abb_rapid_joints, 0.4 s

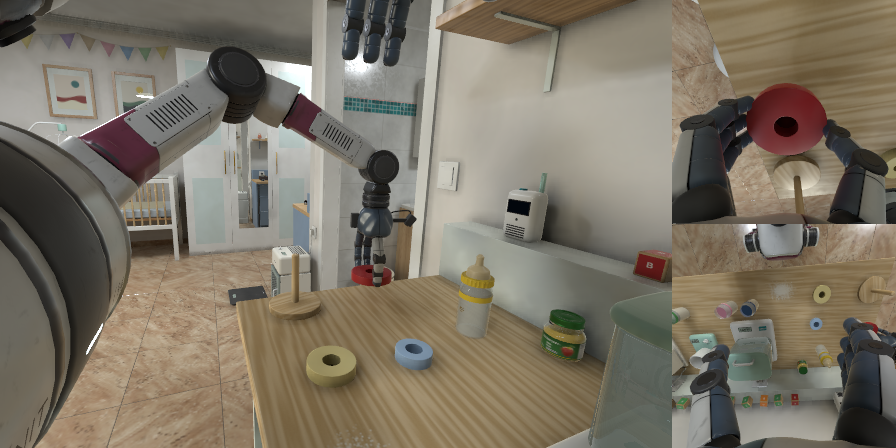R joints 165 5 74 61 -33 -111 -31, 460 -3 430, 0 0 -100, 0 100 0, 126, tips 0 -75 145, 23 74 147, 0 74 147, -23 74 147. L joints 151 27 12 80 -32 -61 81, 644 374 68, 0 1 -100, -27 -96 -1, 84, tips 0 54 145, 23 -41 147, 0 -48 147, -23 -42 147. Torso joints 135. Camera 302 -240 324, 37 91 -21, 93 -37 3
T_ROB_R: MoveAbsJ [164.8,4.8,74.4,61.3,-32.8,-110.8,-30.9], vmax, fine, tool0;
T_ROB_R: g_MoveTo 126.1;
T_ROB_R: Set_thumb [0.0,-75.3,145.1];
T_ROB_R: Set_index [23.0,73.6,146.7];
T_ROB_R: Set_middle [0.0,73.6,146.7];
T_ROB_R: Set_ring [-23.0,73.6,146.7];
T_ROB_L: MoveAbsJ [150.8,26.8,12.1,79.5,-32.4,-60.6,81.5], vmax, fine, tool0;
T_ROB_L: g_MoveTo 83.7;
T_ROB_L: Set_thumb [0.0,53.6,144.6];
T_ROB_L: Set_index [23.0,-40.6,146.6];
T_ROB_L: Set_middle [0.0,-47.8,146.6];
T_ROB_L: Set_ring [-23.0,-42.3,146.8];
Set_torso [134.8];

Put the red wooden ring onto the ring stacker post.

T_ROB_R: MoveAbsJ [164.3,4.9,74.3,61.7,-32.9,-110.4,-31.0], vmax, fine, tool0;
T_ROB_L: MoveAbsJ [165.2,29.9,9.3,90.9,-34.1,-65.0,84.4], vmax, fine, tool0;
T_ROB_L: g_MoveTo 68.7;
T_ROB_L: Set_thumb [0.0,15.3,138.7];
T_ROB_L: Set_index [23.0,-21.3,143.6];
T_ROB_L: Set_middle [0.0,-20.2,143.4];
T_ROB_L: Set_ring [-23.0,-19.8,143.6];
Set_torso [137.0];
